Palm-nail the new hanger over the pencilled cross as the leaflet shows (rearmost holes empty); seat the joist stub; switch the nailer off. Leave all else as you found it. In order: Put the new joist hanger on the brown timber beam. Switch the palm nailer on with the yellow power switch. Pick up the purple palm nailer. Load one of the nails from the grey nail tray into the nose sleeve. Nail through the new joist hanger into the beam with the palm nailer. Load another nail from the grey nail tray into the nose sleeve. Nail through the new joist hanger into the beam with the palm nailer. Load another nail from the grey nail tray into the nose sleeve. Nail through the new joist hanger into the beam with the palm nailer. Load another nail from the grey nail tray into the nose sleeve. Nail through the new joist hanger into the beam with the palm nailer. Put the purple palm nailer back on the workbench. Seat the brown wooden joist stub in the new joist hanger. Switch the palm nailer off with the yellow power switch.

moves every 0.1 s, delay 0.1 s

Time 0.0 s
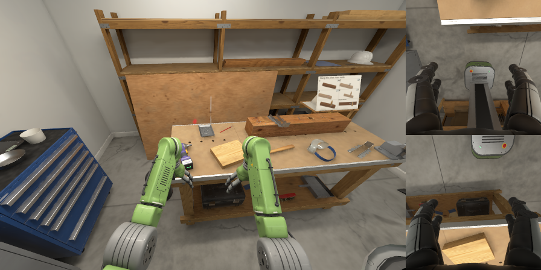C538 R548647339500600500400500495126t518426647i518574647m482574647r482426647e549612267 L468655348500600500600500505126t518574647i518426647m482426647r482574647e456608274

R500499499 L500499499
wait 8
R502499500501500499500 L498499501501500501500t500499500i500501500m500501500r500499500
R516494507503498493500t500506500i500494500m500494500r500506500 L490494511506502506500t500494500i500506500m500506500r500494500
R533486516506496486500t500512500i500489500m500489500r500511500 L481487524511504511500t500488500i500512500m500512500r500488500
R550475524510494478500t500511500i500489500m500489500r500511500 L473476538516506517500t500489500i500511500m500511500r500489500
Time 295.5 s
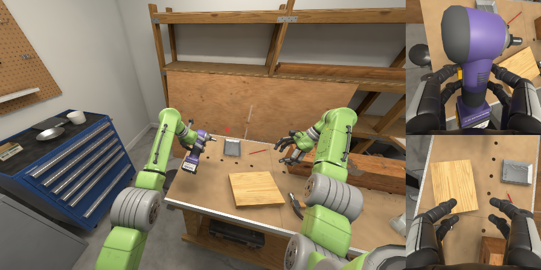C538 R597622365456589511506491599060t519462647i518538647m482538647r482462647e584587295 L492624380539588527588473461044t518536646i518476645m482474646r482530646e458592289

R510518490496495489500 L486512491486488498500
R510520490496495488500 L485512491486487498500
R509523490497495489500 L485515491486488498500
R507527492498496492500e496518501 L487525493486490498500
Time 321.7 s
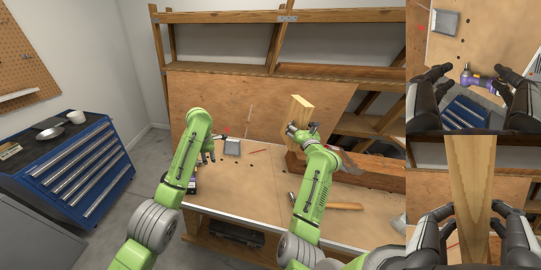C538 R618595392519505598598495481031t518477646i518523645m482523645r482477645e567626271 L508617366517592535506535406076t518546647i518454647m482454647r482546647e470596282

R502494501
R499495499
R498496498502500500500
hold
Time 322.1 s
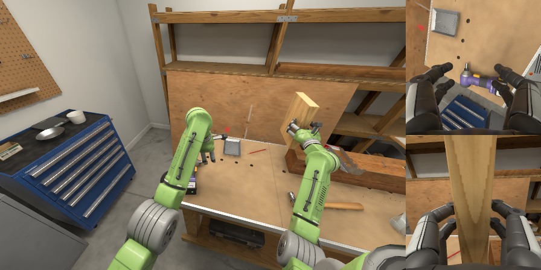C538 R619594393520500598598501480031t518477646i518523645m482523645r482477645e568626272 L508617366517592535506535406076t518546647i518454647m482454647r482546647e470596282

hold
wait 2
R497496498
R497496497
hold
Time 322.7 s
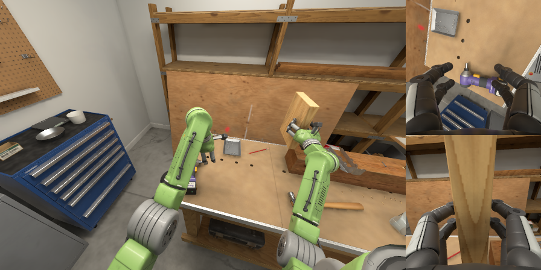C538 R619594393520499598598501480031t518477646i518523645m482523645r482477645e568626272 L508617366517592535506535406076t518546647i518454647m482454647r482546647e470596282

hold
hold
B500499500
B499495500
B497490499
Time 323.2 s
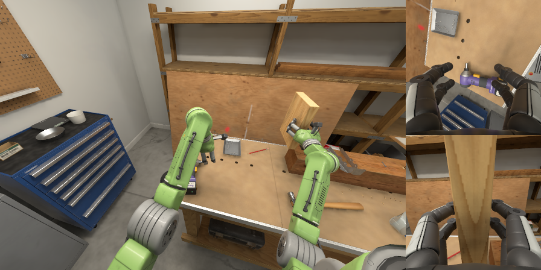C538 R619594393520500598598501480031t518477646i518523645m482523645r482477645e568626272 L508617366517592535506535406076t518546647i518454647m482454647r482546647e470596282

B495485499
B493479498
Rt500526488i500464482m500465484r500535484 B491474498
B489469497
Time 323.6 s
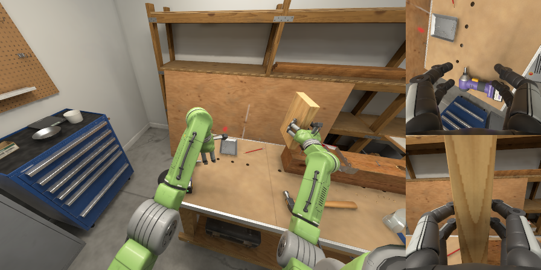C538 R620594392520500598598501480031t518477646i518523645m482523645r482477645e569626271 L508617366517592535506535406076t518546647i518454647m482454647r482546647e471596281

R500497498 B488465497
B487461497
B486457497
B485452496
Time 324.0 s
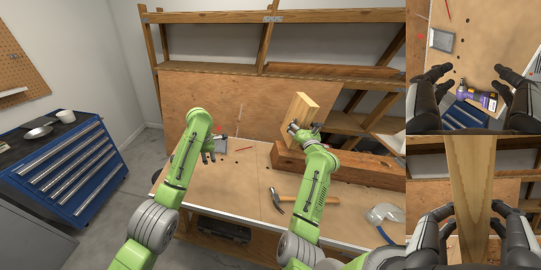C538 R620594393520499598598501480031t518477645i518523645m482523645r482477645e566626272 L508617366517592535506535406076t518546647i518454647m482454647r482546647e468596282

B483449496
B482446496
B481444496
B481441495
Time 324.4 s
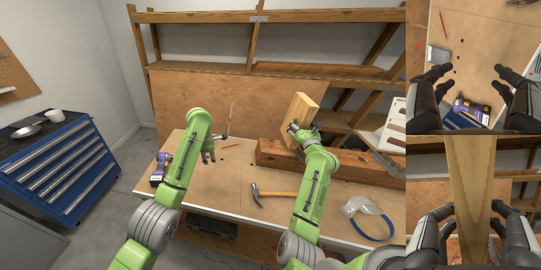C538 R620594393520500598598501480031t518477645i518523645m482523645r482477645e565626272 L508617366517592535506535406076t518546647i518454647m482454647r482546647e467596282

B480439495
B479438495
B479437495
B479437495
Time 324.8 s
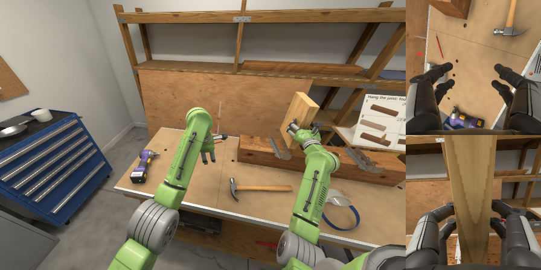C538 R619594393520500598598501480031t518477645i518523645m482523645r482477645e565626273 L508617366517592535506535406076t518546647i518454647m482454647r482546647e466596282

B479436495
B479437495
B480438495
B480440496
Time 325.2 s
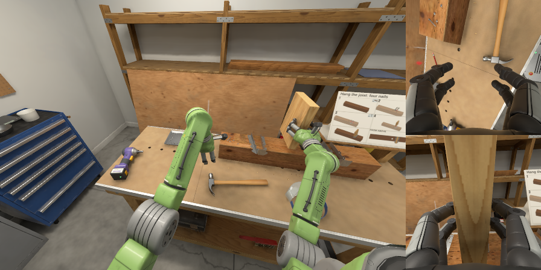C538 R619594393520499598598501480031t518477645i518523645m482523645r482477645e564626273 L508617366517592535506535406076t518546647i518454647m482454647r482546647e466596283

B481441496
B481443496
B482446495
B483449496
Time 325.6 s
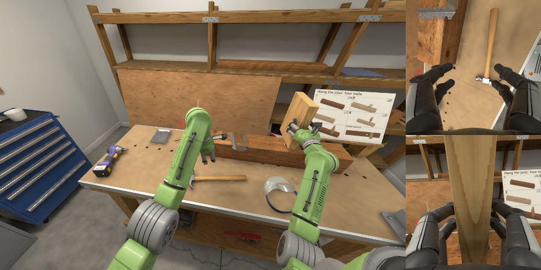C538 R619594393520500598598501480031t518477645i518523645m482523645r482477645e565626273 L507617366517592535506535406076t518546647i518454647m482454647r482546647e466596282

B484452496
B485456497
B487461497
B489465497
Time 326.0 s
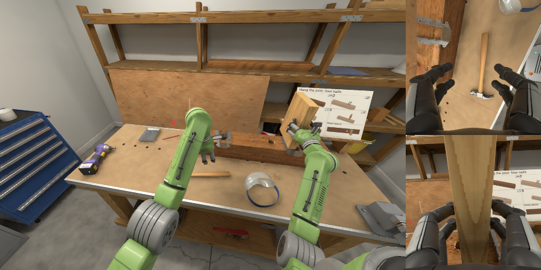C538 R619594393520500598598502480031t518477645i518523645m482523645r482477645e565626273 L507617366517592535506535406076t518546647i518454647m482454647r482546647e466596282

B490469497
B491474498
B493479499
B495484499
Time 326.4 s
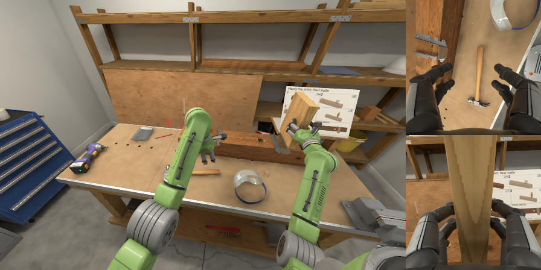C538 R619594393520500598598502480031t518477645i518523645m482523645r482477645e566626272 L507617366517592535506535406076t518546647i518454647m482454647r482546647e468596282

B497489499
hold
hold
hold
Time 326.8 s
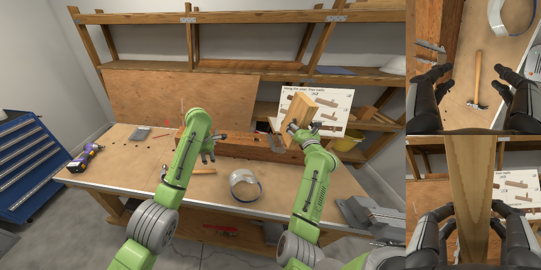C538 R619594393520500598598502480031t518477645i518523645m482523645r482477645e567626272 L507617366517592535506535406076t518546647i518454647m482454647r482546647e468596282

hold
hold
hold
hold
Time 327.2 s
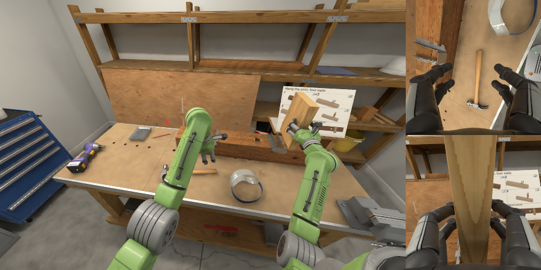C538 R619594393520499598598501480031t518477645i518523645m482523645r482477645e569626272 L508617366517592535506535406076t518546647i518454647m482454647r482546647e470596281

hold
hold
R493499504e499495501
R489502509502499499500e498496503
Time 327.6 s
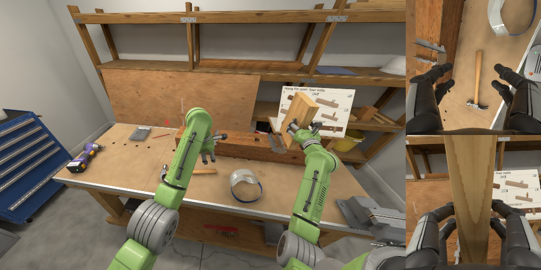C538 R619594393520499598598501480031t518477645i518523645m482523645r482477645e568626272 L508617366517592535506535406076t518546647i518454647m482454647r482546647e470596282

R488504512503499498500e498499505
R488504512503499499500e499504508 Le501500502
R488503512503499499500
R489502510
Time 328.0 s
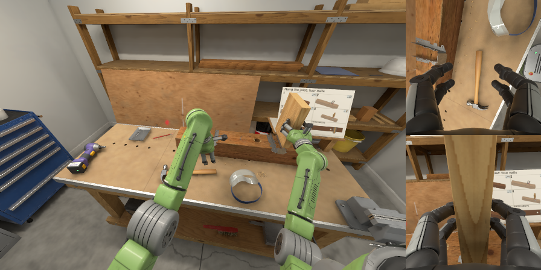C538 R615598398519497598598501481031t518477645i518523645m482523645r482477645e567627274 L508618366517592535506535406076t518546647i518454647m482454647r482546647e470597282

R492500506502499499500
hold
hold
R498496497
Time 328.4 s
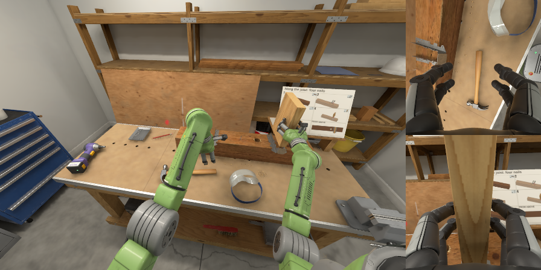C538 R613599402518496598598500482031t518477645i518523645m482523645r482477645e567627275 L508617366517592535506535406076t518546647i518454647m482454647r482546647e470597281

hold
hold
R497499503501500496500
R496501507500500492500
R494504508500499490500
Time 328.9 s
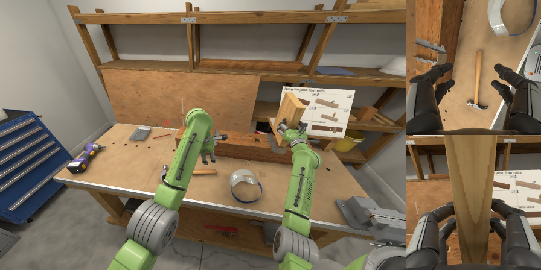C538 R612599402518496598598498482031t518477645i518523645m482523645r482477645e567627276 L508617366517592535506535406076t518546647i518454647m482454647r482546647e470597281

R493505506500500491500
R494505503500500494500
R497503499
R498500497t501526488i499464482m499465484r499534484
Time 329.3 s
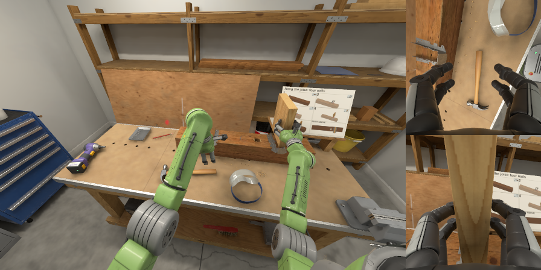C538 R611603406517496598598486483031t518477645i518523645m482523645r482477645e566628277 L508617366517592535506535406076t518546647i518454647m482454647r482546647e470597281

Ri499464482m499465484r499534484
Ri499464482m499465484r499535484
Ri499464482m499465484r499535484
R499497499i499464482m499465484r499535484
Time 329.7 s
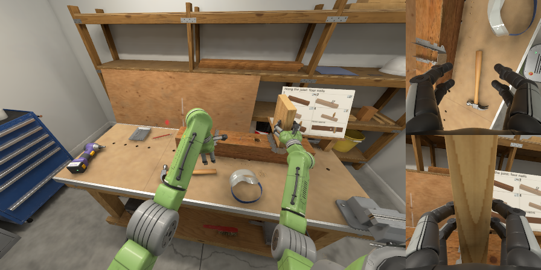C538 R610604406517496598598486483031t519477645i518523645m482523645r482477645e566628277 L508617366517592535506535406076t518546647i518454647m482454647r482546647e470597281

R499498499i499464482m499465484r499535484
R499500498i499464482m499465484r499535484
R499500498i499464482m499465484r499535484
R498500498
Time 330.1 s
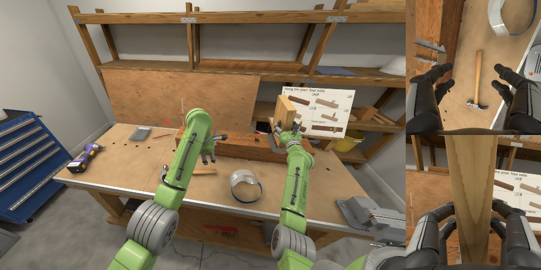C538 R611605406517496598598486483031t519477645i518523645m482523645r482477645e567628277 L508617366517592535506535406076t518546647i518454647m482454647r482546647e470597281

R498499498
R498500498
R498500498
R498501498
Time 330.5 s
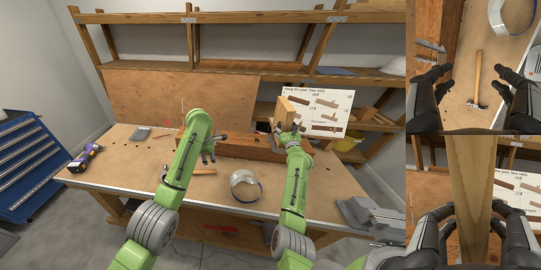C538 R611606406517495598598486483031t519477645i518523645m482523645r482477645e566629277 L508617366517592535506535406076t518546647i518454647m482454647r482546647e470597281

R499503498 L499499498
R499504498
R499497498
hold
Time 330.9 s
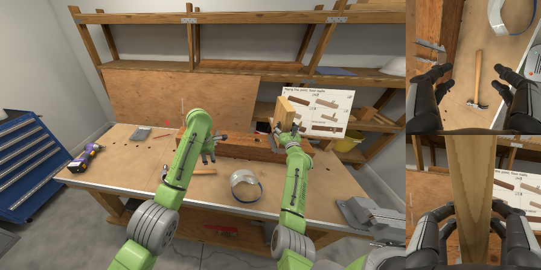C538 R611606406517495598597486483031t519477645i518523645m482523645r482477645e567629278 L508617366517592535506535406076t518546647i518454647m482454647r482546647e470597282

hold
hold
hold
hold
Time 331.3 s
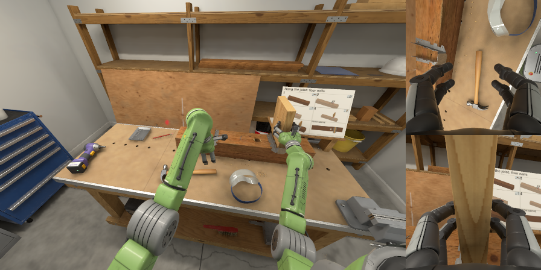C538 R611606406517496598598486483031t519477645i518523645m482523645r482477645e567629277 L508617366517592535506535406076t518546647i518454647m482454647r482546647e470597281

hold
R498497497
R497497497502501500500
R495497498
R493496498
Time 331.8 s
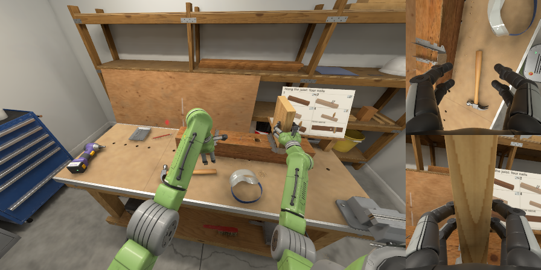C538 R611606406517495598597486482031t519477645i518523645m482523645r482477645e566629277 L508617366517592535506535406076t518546647i518454647m482454647r482546647e470597281

R493496498 L498499498
R494496499
R497496499502500501500
R498497498502500502500m499465484r499534485
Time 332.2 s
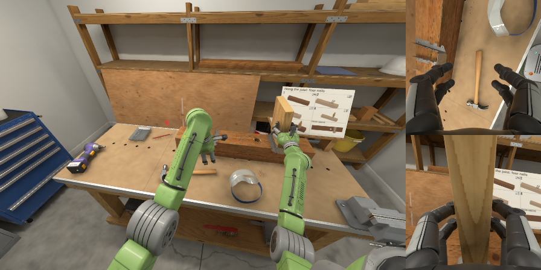C538 R609606406518495598597486482031t519477645i518523645m482524645r482477645e565629276 L508617366517592535506535406076t518546647i518454647m482454647r482546647e470597281

R500498498502500503500
R501499498502500504500
R502500498502500504500
R502500498502500504500
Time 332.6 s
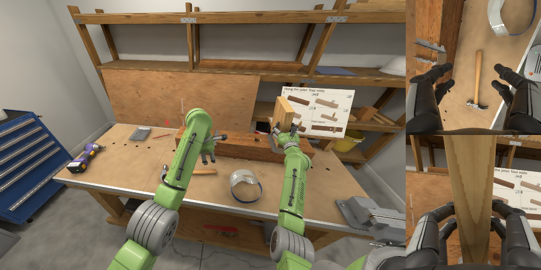C538 R610607406518495598598489482031t519477645i518523645m482524645r482477645e565629276 L508617366517592535506535406076t518546647i518454647m482454647r482546647e469597281

R502499497502500505500
R502500496502500504500
R502500495502500504500
R502500494502500504500
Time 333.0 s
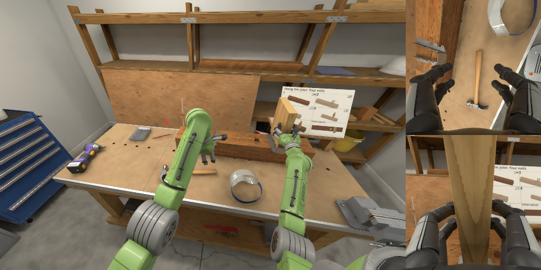C538 R611608405518495598598494482031t519477645i518523645m482524645r482477645e566630276 L508617366517592535506535406076t518546647i518454647m482454647r482546647e469597281

R501499494502500503500
R501500495502500503500
R501499495
R500500494501500501500
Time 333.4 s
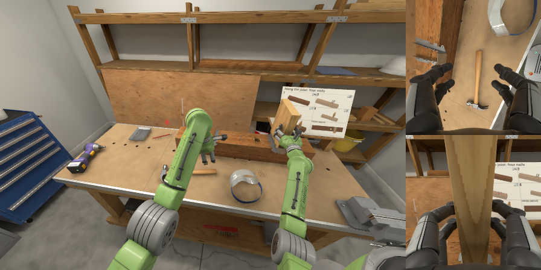C538 R613610404518495598598499482031t519477645i518523645m482524645r482477645e566630275 L508617366517592535506535406076t518546647i518454647m482454647r482546647e470597281

R499499494501500501500
R498499494
hold
hold
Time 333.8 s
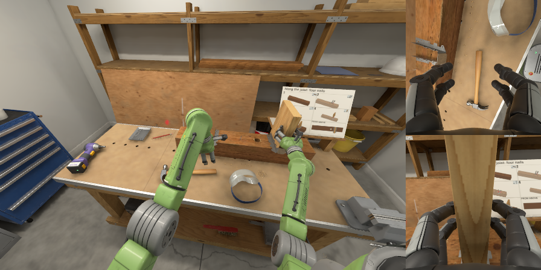C538 R613611402518496598598501482031t519477645i518524645m482523645r482477645e566631274 L508617366517592535506535406076t518546647i518454647m482454647r482546647e470597281

hold
hold
hold
R498496497
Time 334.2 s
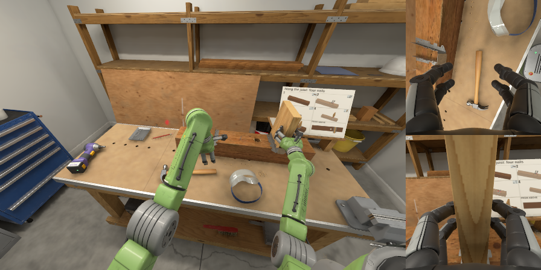C538 R613611402518496598598501482031t519477645i518524645m482523645r482477645e566631273 L508617366517592535506535406076t518546647i518454647m482454647r482546647e470597281

R498496495
R497496494501500499500
R497496494
R498496494i500463481
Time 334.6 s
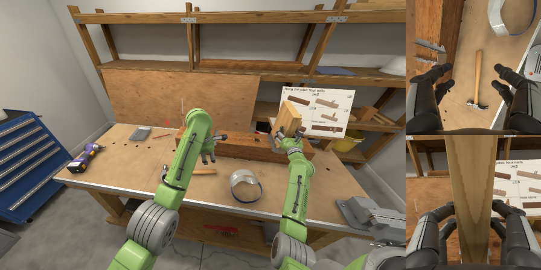C538 R613611401518496598598500482031t519477645i518524645m482523645r482477645e565632273 L508617366517592535506535406076t518546647i518454647m482454647r482546647e470597281

R498497495
R498497495
R498496495
R498496495
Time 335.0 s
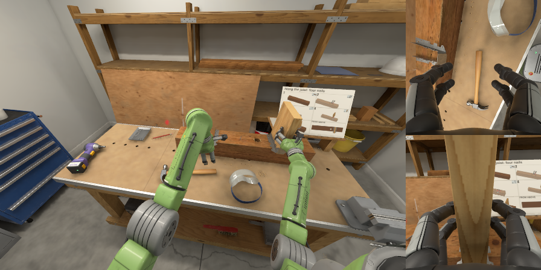C538 R613611399518496598598500482031t519477645i518523645m482523645r482477645e565632271 L508617366517592535506535406076t518546647i518454647m482454647r482546647e470597281

R497496494
R497497494
R498497493
R498498493
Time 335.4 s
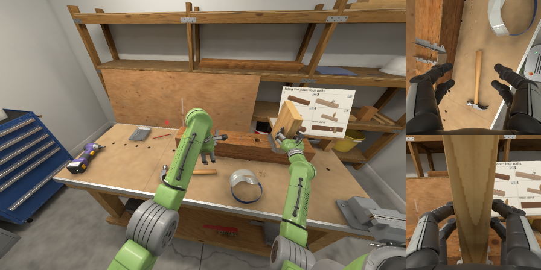C538 R612611398518495598598500482031t519477645i518523645m482523645r482477645e564633270 L508617366517592535506535406076t518546647i518454647m482454647r482546647e469597281

R498497498501500500500
hold
hold
hold
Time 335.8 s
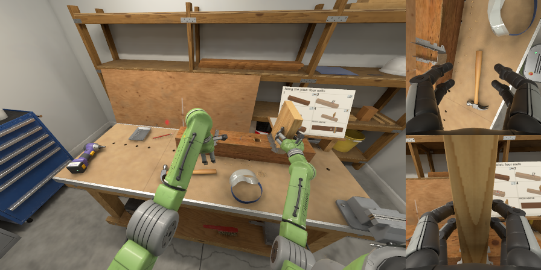C538 R612611398518494598598500482031t519477645i518523645m482523645r482477646e565633270 L508617366517592535506535406076t518546647i518454647m482454647r482546647e470597281

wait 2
R498498498500499500500
R499499498499499500500
R499500498
R498501498
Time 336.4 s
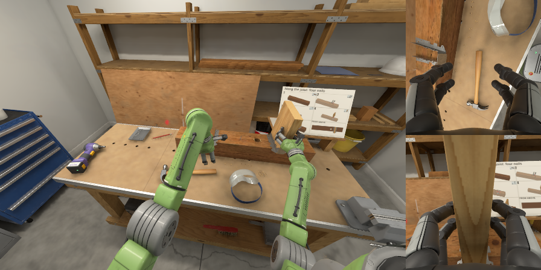C538 R613611398517495598598500483031t519477645i518523645m482523645r482477646e565633271 L508617366517592535506535406076t518546647i518454647m482454647r482546647e470597281

R498502497
R498502497
R498501497
R498502497
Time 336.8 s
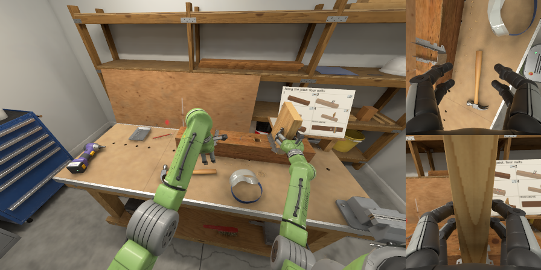C538 R613612398517495598598500483031t519477645i518523645m482523645r482477646e565633270 L508617366517592535506535406076t518546647i518454647m482454647r482546647e470597281

R498504497
R498505497
R498506497499499500500
hold
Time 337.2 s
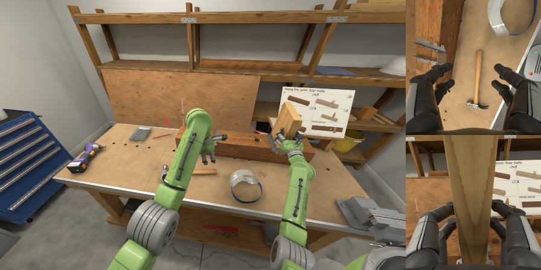C538 R613612399518495598598500482031t519477645i518523645m482523645r482477646e565633271 L508617366517592535506535406076t518546647i518454647m482454647r482546647e470597281

hold
R499498499501500500500
hold
R499498498
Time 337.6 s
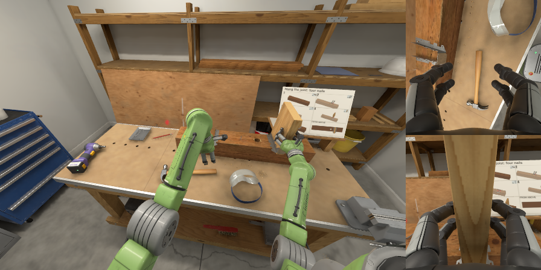C538 R613612399517495598598500483031t519477645i518523645m482523645r482477646e565633271 L508617366517592535506535406076t518546647i518454647m482454647r482546647e470597282

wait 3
R499497498
hold
Rt499526488r500535483
hold
